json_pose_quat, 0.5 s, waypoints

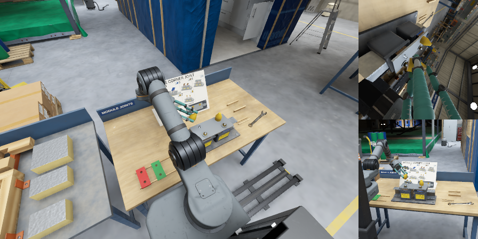R 473 -206 1014, -55 -72 -42, 67 -68 28, 46. Base. Camera 9 132 1637, 58 -31 -76, -47 -88 0
{"arm": {"position": [0.473, -0.206, 1.014], "rotation": [0.310, 0.806, 0.250, -0.438], "gripper": 0.046}, "base": [0.000, 0.000, 0.000]}

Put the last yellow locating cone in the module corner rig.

{"arm": {"position": [0.442, -0.225, 1.009], "rotation": [0.440, 0.721, 0.215, -0.490], "gripper": 0.036}}
